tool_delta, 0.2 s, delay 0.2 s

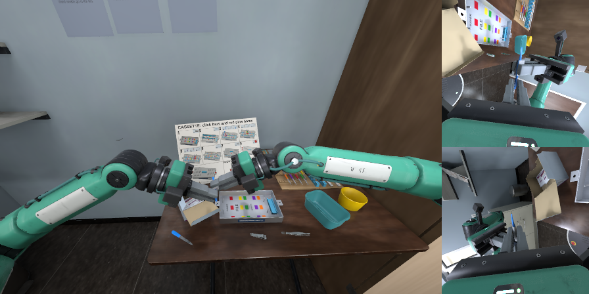R -13 305 306, -89 46 -3, 46 89 3, 8. L -24 303 269, 89 46 5, 46 -89 2, 7. Base. Camera 1295, 0 50 86, 100 0 0

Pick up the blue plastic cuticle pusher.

R500499499475500500499 L501502501526500500494 B500500500
